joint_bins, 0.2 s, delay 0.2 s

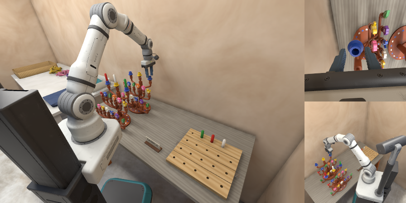R joints 18 35 88 0 56 99, 624 -186 286, 1 0 -100, -89 46 -1, 41. Torso joints 594. Base. Camera -350 -426 667, 82 20 -53, 19 -98 -8

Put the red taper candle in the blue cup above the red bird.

139 125 138 128 120 116 95 128 128 128 128
